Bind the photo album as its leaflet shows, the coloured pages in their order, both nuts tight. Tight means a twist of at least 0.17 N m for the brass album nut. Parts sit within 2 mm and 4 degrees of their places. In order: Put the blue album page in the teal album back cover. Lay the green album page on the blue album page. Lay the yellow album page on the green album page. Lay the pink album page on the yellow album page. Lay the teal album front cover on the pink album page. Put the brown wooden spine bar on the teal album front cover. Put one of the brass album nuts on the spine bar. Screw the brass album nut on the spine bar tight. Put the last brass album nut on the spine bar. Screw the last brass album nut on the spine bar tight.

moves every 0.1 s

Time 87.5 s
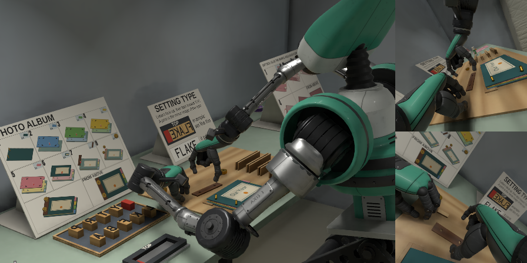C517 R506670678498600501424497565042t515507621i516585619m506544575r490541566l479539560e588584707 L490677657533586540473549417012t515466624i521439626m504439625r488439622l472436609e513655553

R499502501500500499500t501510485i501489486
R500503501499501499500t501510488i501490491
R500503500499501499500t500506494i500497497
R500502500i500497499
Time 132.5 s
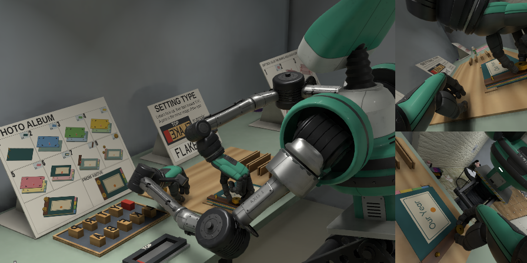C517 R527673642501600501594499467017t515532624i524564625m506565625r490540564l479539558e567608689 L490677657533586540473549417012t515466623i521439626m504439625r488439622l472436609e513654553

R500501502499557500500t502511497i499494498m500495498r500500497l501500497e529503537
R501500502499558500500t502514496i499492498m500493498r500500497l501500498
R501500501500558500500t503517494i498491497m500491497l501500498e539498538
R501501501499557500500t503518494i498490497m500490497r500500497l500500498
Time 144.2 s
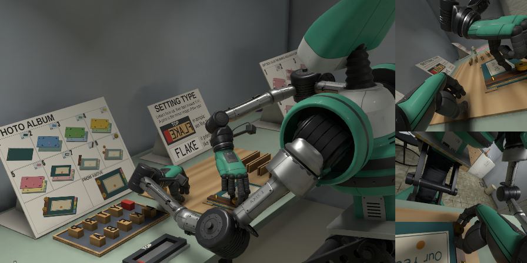C517 R527674642500600498549498413031t515523624i524570625m506570625r490541565l479539560e583608706 L490677658533586540473549417012t515467624i521439626m504439625r488439622l472436609e513654553

R497501500501437500500e456499458 Lt497519503
R498501500502437500500
R498500500502438500500t499500500e468493459
R498500499502438500500
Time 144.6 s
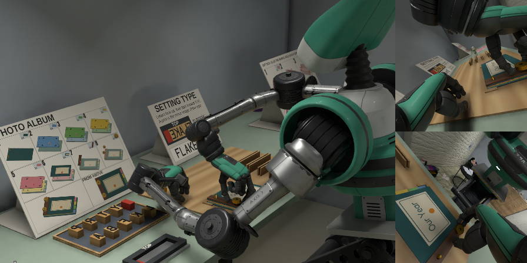C517 R527673642502600498598498481031t515524624i524570625m506570625r490541565l479539560e568608690 L490677657533586540473549417012t515466624i521439626m504439625r488439622l472436609e513654553

R498500500502449501500e482489472
R499501500502471500500 Lt496519502
hold
hold
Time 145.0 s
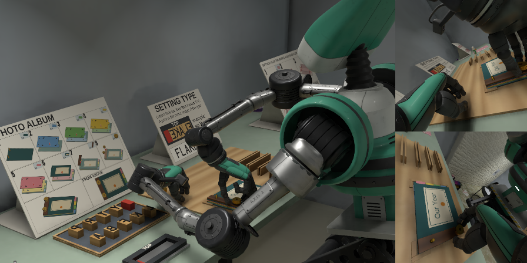C517 R527674642502600500599498517031t515524624i524570625m506570625r490541565l479539560e564605683 L490677657533586540473549417012t515466624i521439626m504439625r488439622l472436609e513654553

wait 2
Rt500502500i500498500m500497500
R499500501500502500500t500504500i500495500m500495500
R499500501500507500500t500504500m500495500
R499500501500515500500t500504500i500495500m500495500
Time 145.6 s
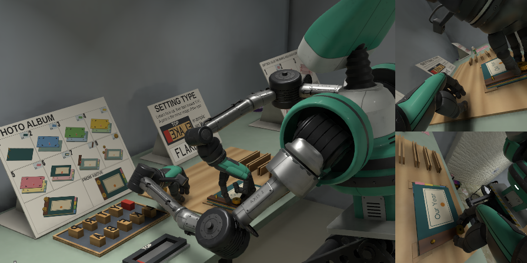C517 R527673642502600500599498513024t515527624i524566625m506566626r490541565l479539560e564605683 L490677657533586540473549417012t515466624i521439626m504439625r488439622l472436609e513654553

R499501501500531500500t500504500i500496500m500499499
R499501502500547501500m500500499e515506525
R499501502499556500500t500503499i499498499m500496498
R500500502499557500500t501510497i498494498m500492498r500500498l500500498e529502537
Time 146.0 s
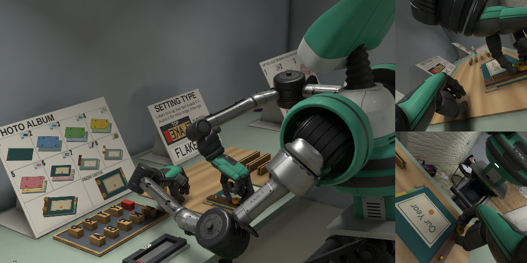C517 R527674642501600500590499457019t515530624i524563625m506566625r490541565l479539560e570608692 L490677657533586540473549417012t515466624i521439626m504439625r488439622l472436609e513655553

R500500501499557500500t502517494i498491497m500488496r500500497 Lt497519503
R500500501500557500500t502518494l501500497e539497538
R500500501499558500500i499491497m500488496r500500497
R500500501499558501500t501516495r500500497l501501497e543490532
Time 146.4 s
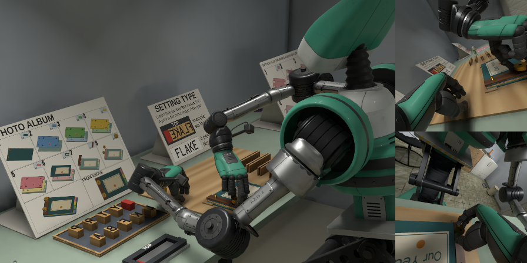C517 R527674642501600500542499409016t515532623i524562625m506565625r490541563l479539557e584607707 L490677657533586540473549417012t515466624i521439626m504439625r488439622l472436609e513654553

R499500501499558501500i498492498m499489496
R499500501499555501500t501514495i498493498r500500497l500500498e533474519
R499500500499546501500t501513496i498494498m499490496l500500498e521467510
R499499500500535501500t500512496i499494498r500501497l500500498
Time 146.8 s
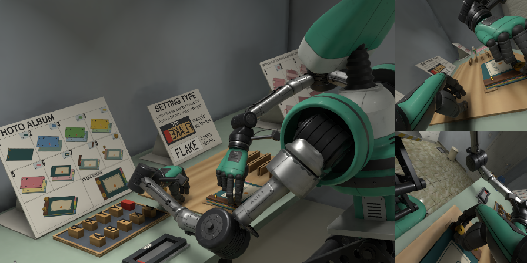C517 R528674642500600499460499409016t516532623i524562625m506564625r490541559l479540554e597598715 L490677657533586540473549417012t515466624i521439626m504439625r488439622l472436609e513655553

R498499501500529501500t500511497m500491497l500501498
R499500501500527500500i499495499l500501498
R500500500500527500500m500492497r500501499e501482497 Lt497520502
R500500500500527499500t500511497l500501499
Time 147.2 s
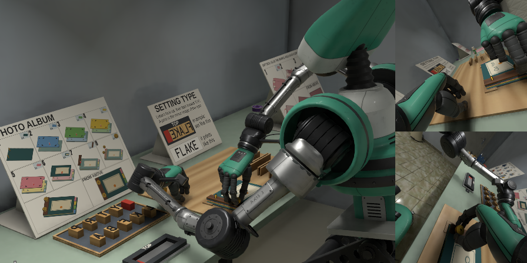C517 R528674642499600500428499431017t515531624i524562625m506564626r490542557l478541552e598587713 L490677657533586540473549417012t515466624i521439626m504439625r488439622l472436609e513654553

R499500500499529500500t500510497r500501499
R499500500500530500500i499497499
R499500500501538500500t500509498m499493497
R499500500501548500500e482525494
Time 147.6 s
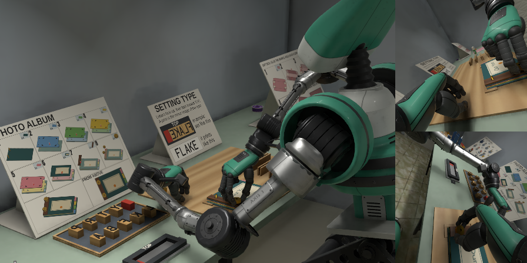C517 R528674642499600500405499469017t515531624i524562625m506564626r490542556l478541551e598595715 L490677657533586540473549417012t515466624i521439626m504439625r488439622l472436609e513654553

R498500500500556500500t500508498
R498500499500558500500e458519476
R498500500500558500500i500496499
R498500500501556500500e457519465
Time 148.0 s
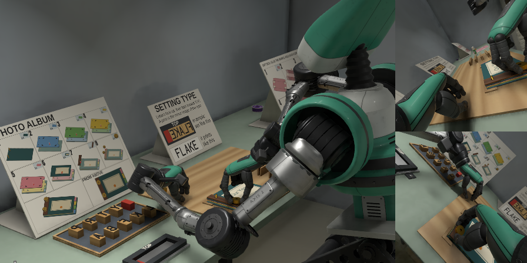C517 R527673641498600500411499545017t515530624i524562625m506564625r490543556l478541551e584604707 L490677657533586540473549417012t515466624i521439626m504439625r488439622l472436609e513654553

R500500500501539499500
R500500499501518499500
hold
hold
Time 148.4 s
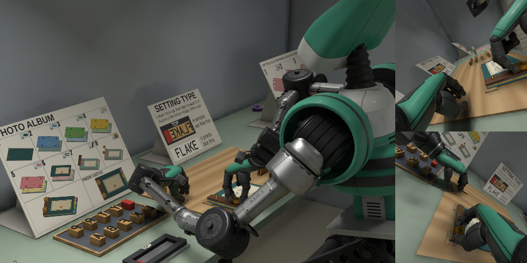C517 R527673641498600501432499573017t514530624i524561625m506564625r490543556l478541551e577608700 L490677657533586540473549417012t515466624i521439626m504439625r488439622l472436609e513654553

R499500501501498500500t501508498i499498499m500494498
R499500501500494500500t500503499i500499500m500497499
R500500501500486500500t500499500i500501500m500501500
R500500501500476499500t500499500i500501500m500501500
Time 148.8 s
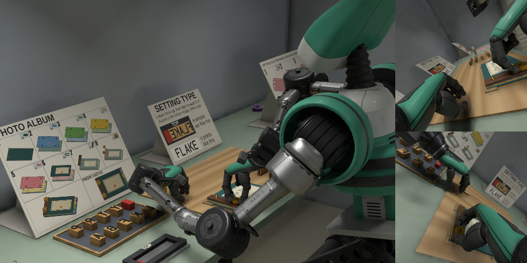C517 R527673641498600501428498570018t514530624i524562625m506564626r490543556l478541551e578607702 L490677657533586540473549417012t515466624i521439626m504439625r488439622l472436609e513654553

R500500501500460499500t499499500i500502500m500502500e528483524
R500501501500447500500t499498500i500502500m500503500
R501500502499440500500t500495500i500505500m500505500e546480529
R501500502499440500500t500495500i500506500m500503500r500498503l500499504e541477522
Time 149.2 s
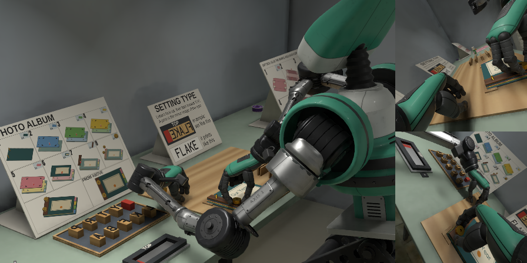C517 R528674641499600501400499507024t515527624i524565625m506568626r490543556l478541551e592600712 L490677657533586540473549417012t515466624i521439626m504439625r488439622l472436609e513654553

R500500502499449500500t500494500r500498506l500499503
R499500501498459501500t500499500m501501500r500498505l501498506e513475503
R499500500498465500500e500467494
R498500501499468500500t501501500r500500502l500500503
